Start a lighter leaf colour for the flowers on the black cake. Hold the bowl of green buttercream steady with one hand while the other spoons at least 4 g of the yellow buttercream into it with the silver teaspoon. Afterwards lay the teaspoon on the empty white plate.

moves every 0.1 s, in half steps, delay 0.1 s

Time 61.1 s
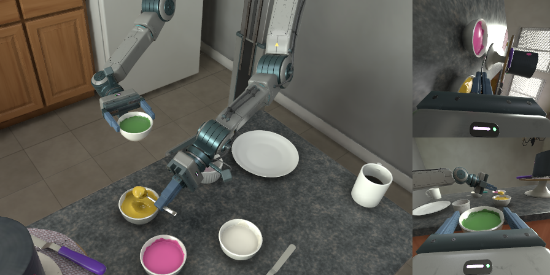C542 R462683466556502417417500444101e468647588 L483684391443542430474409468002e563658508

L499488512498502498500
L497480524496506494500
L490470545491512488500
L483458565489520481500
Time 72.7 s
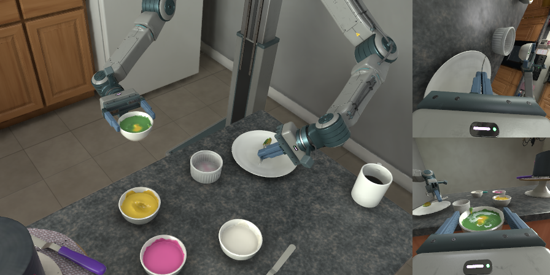C542 R462683466556502417417500444101e468647588 L551694448428566523437425521002e638641512

L506526504
L502514504
L502504504500500498512
hold
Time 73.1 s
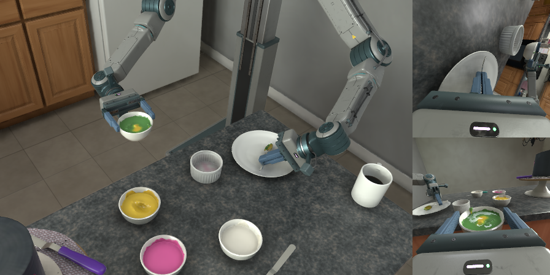C542 R462683466556502417417500444101e468647588 L552699449429566524437425520002e635644513

L500498504
hold
hold
hold
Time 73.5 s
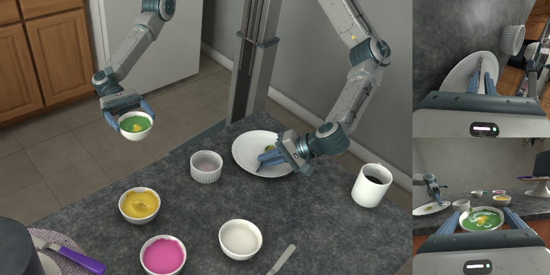C542 R462683466556502417417500444101e468647588 L552699449429566524437425520014e635644513

L504496502
L508494500
L514488497
L518478495
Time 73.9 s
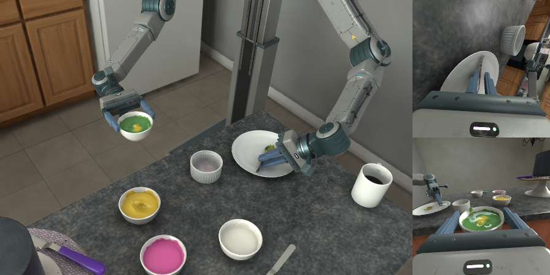C542 R462683466556502417417500444101e468647588 L553699448429566524437425520014e635644513

L516460495
L506444498496502498500
L478434503492506492500
L448434509487510487540
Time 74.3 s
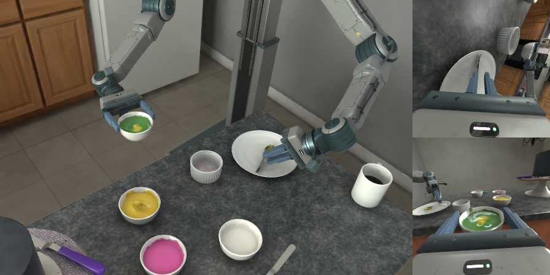C542 R462683466556502417417500444101e468647588 L555693447430567524436426521014e638640512

L417440515483512481540
L393446520481514479540
L377454523477514477540
L369460525477514477540
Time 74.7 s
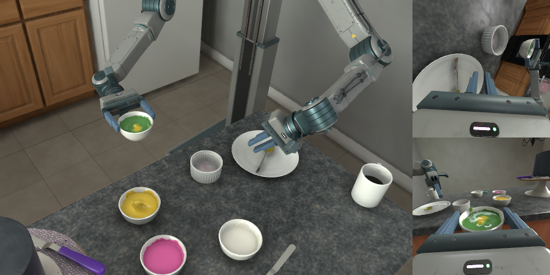C542 R462683466556502417417500444101e468647588 L539683449440577521430437534037e628645509

L367466527475514477540
L365470529475514477540
L365474531473514477534
L364476533473514477500
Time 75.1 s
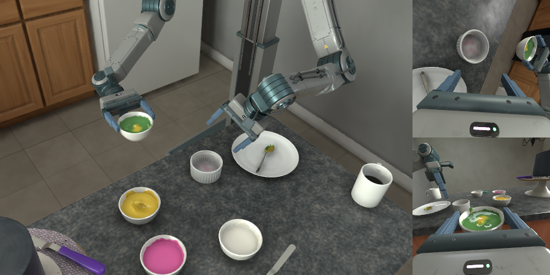C542 R462683466556502417417500444101e468647588 L520680453451586516427450546105e610655508

L364478533473514477500
L366478535475514477500
L366476535475514477500
L368476537475514477500
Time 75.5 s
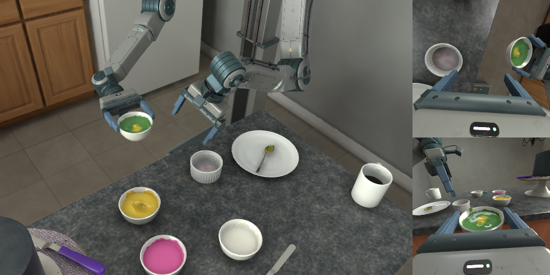C542 R462683466556502417417500444101e468647588 L497677457463593506426467558110e579664512

L368474539475514475500
L370474539477514475500
L378474539479512475500
L390474536481510477500
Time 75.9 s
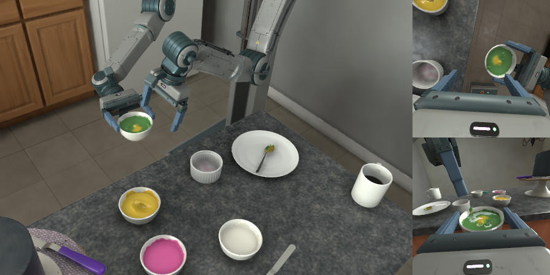C542 R462683466556502417417500444101e468647588 L475673463476597496428485567110e548664521

L416478531483508481500
L441482523487506485500
L469488514
L486492507
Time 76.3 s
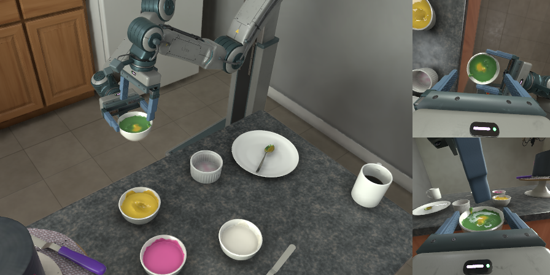C542 R462683466556502417417500444101e468647588 L461670467487598488430500571110e526657529

L496496504
hold
hold
hold
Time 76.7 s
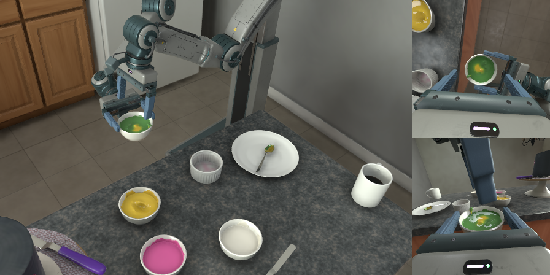C542 R462683466556502417417500444101e468647588 L460670467488599488430500572110e525657530

L500504504
L502512504
L502530504
L502544502
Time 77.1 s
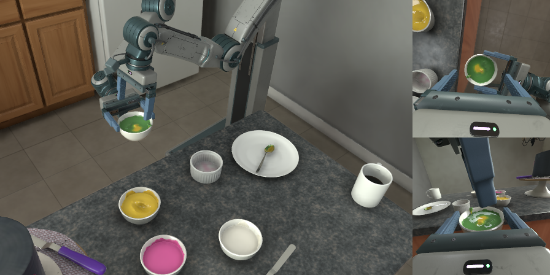C542 R462683466556502417417500444101e468647588 L460673467488599488430500572110e526658530

L500558502
L500562502
L500556504
L500544504
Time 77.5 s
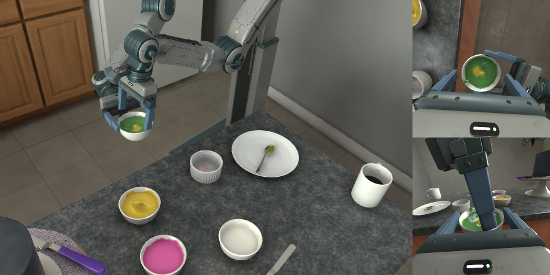C542 R462683466556502417417500444101e468647588 L460681467488599488430500572110e528660532

L500526504
L500512504
hold
hold
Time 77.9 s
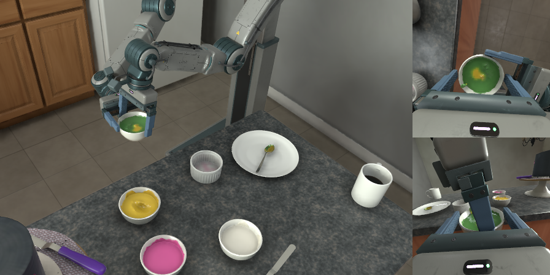C542 R462683466556502417417500444101e468647588 L460686467488599488430500572110e529662533

hold
L502496502500500500483
L502498502
hold
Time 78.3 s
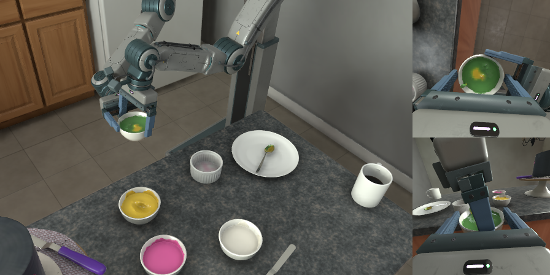C542 R462683466556502417417500444101e468647588 L460687467488599488430500572110e529662533

hold
hold
hold
hold
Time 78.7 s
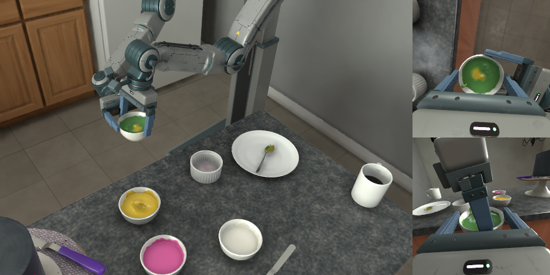C542 R462683466556502417417500444101e468647587 L460687467488599488430500572101e529662533

hold
R500494506500500500510
hold
hold
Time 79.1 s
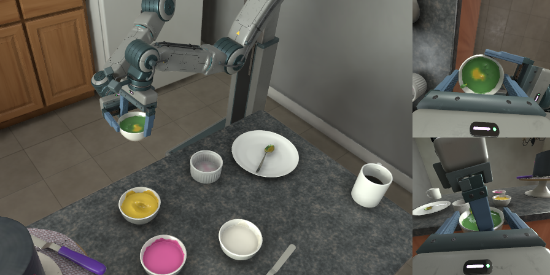C542 R462683466556502417417500444101e468647587 L460687467488599488430500572101e529662533

hold
hold
hold
hold
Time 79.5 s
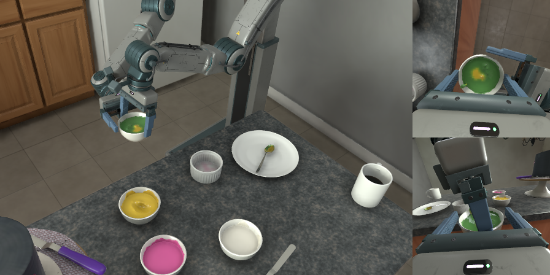C542 R462683466556502417417500444110e468647587 L460687467488599488430500572101e529662533

hold
L502494502
L504492496
L513490483
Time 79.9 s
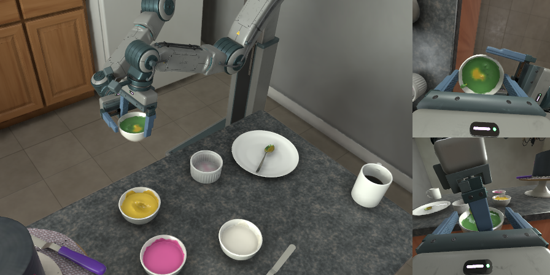C542 R462683466556502417417500444110e468647587 L460687467488599488430500572101e529662533

L526486465
L539484446
R504494506 L552482429
L560480417500502500500
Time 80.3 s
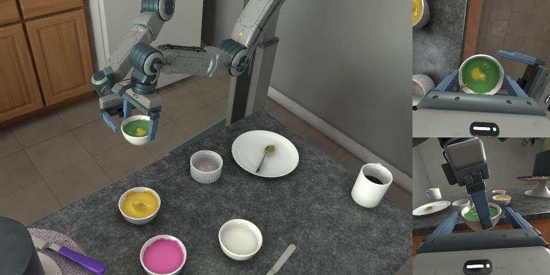C542 R461683466556502417417500444110e468647587 L464686461488599488430500572101e532661529

L569480406
R502494506 L573480398
L578482394498500500500
L580484391
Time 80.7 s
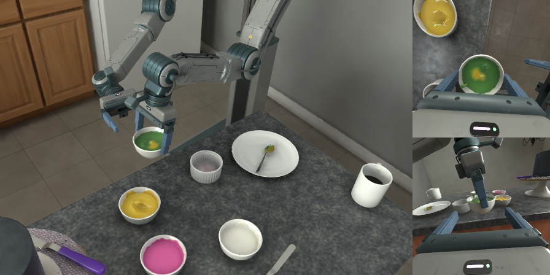C542 R462683466556502417417500444110e468648588 L475683445488599488431500572101e539657517

L582484391
L584488391
L584496393
L581512399
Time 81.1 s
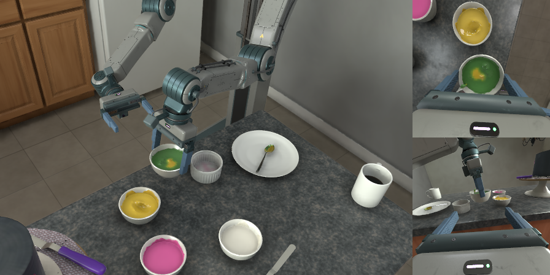C542 R462683466556502417417500444110e468648588 L491683424488599488431500572101e549648503

L571528408
L558542425
L539552444
L522550465
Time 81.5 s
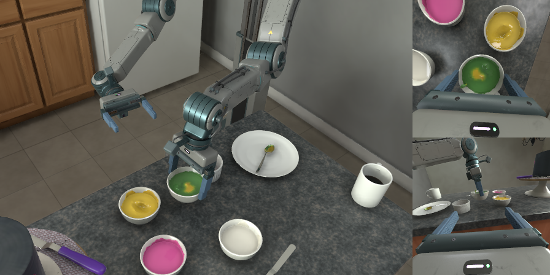C542 R462683466556502417417500444110e468648588 L500688411488599488431500572101e552642497

L509542483
L504526498
L500514504
L500506506500500500510
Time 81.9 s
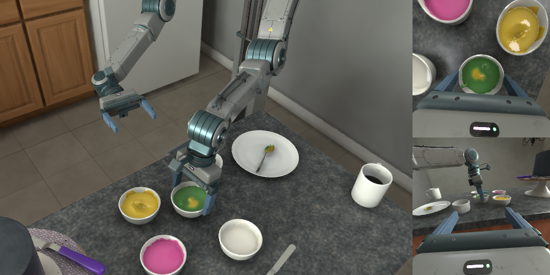C542 R462683466556502417417500444110e468648588 L502695407488599488431500572101e552639495

hold
hold
hold
hold
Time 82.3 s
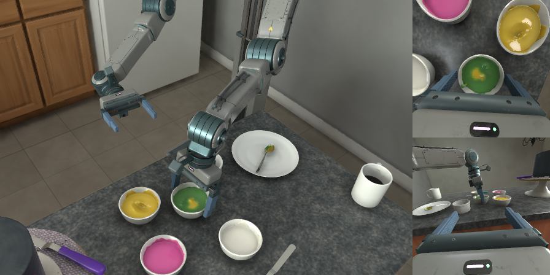C542 R462683466556502417417500444110e468648588 L502696407488599488431500572110e551639495

hold
hold
L502496504
hold
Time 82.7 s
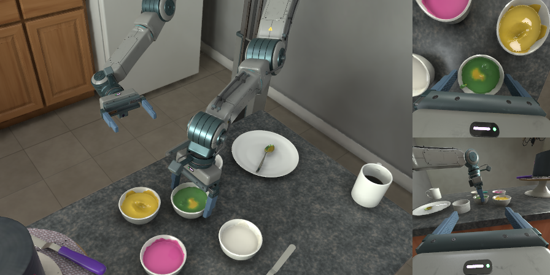C542 R462683466556502417417500444110e468648588 L502696407488599488431500572110e551639495

hold
hold
L500488504
L500478504
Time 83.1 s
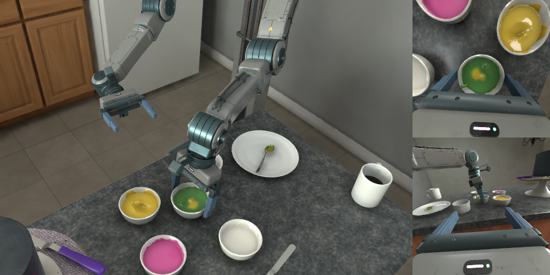C542 R462683466556502417417500444110e468648588 L502696407488599488431500572110e551639495

L500460504
L502442506
L504422508
L507410510
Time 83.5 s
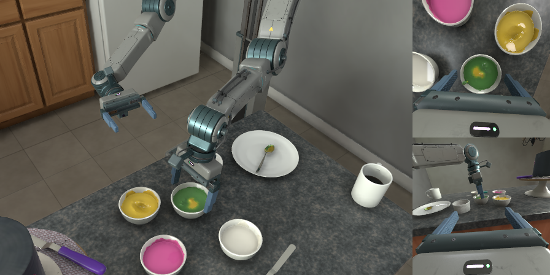C542 R462683466556502417417500444110e468648588 L502690408488599488431500572110e552639495

L509410510
L509420510
L507442510
L504464508
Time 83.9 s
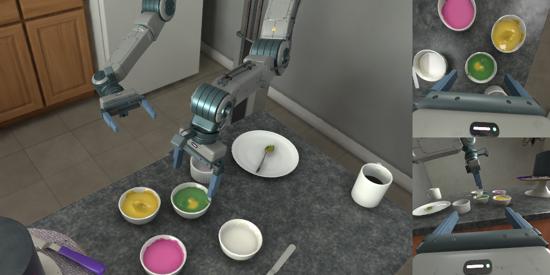C542 R462683466556502417417500444110e468648588 L503677409488599488431500572110e554638494

hold
L500490504
hold
hold
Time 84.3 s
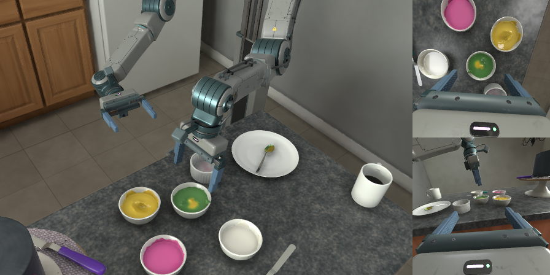C542 R462683466556502417417500444110e468648588 L504674409488599488431500572110e554638493

hold
hold
hold
hold
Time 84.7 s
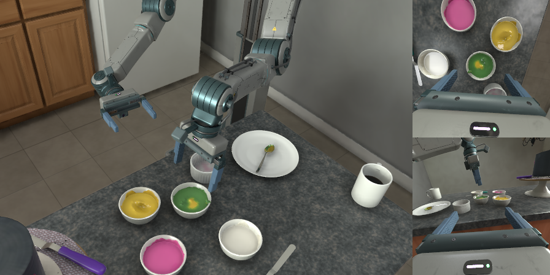C542 R462683466556502417417500444110e468648588 L504674409488599488431500572110e554638493

hold
hold
hold
hold
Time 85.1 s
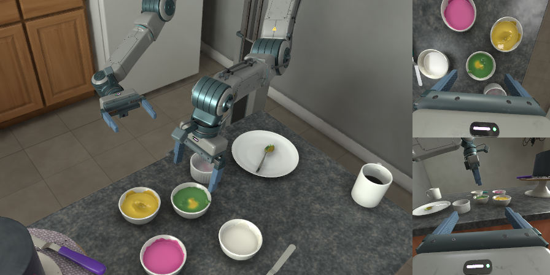C542 R462683466556502417417500444110e468648588 L504674409488599488431500572110e554638493

hold
hold
hold
hold
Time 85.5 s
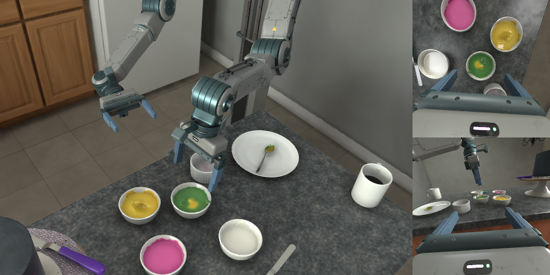C542 R462683466556502417417500444110e468648588 L504674409488599488431500572110e554638493

hold
hold
hold
hold
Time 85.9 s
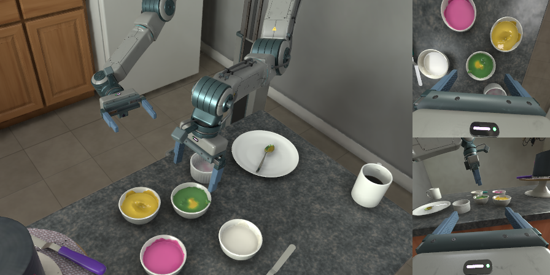C542 R462683466556502417417500444110e468648588 L504674409488599488431500572110e554638493

done
